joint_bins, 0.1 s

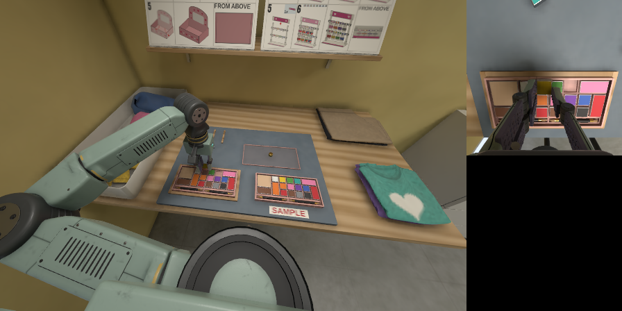R joints -89 94 79 127 81 96 141, 571 163 868, 1 0 -100, 0 -100 0, 23. Torso joints 618. Base. Camera 233 10 1344, 64 8 -76, 13 -99 0

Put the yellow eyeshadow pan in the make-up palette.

126 127 129 129 129 128 128 1 128 128 128 128
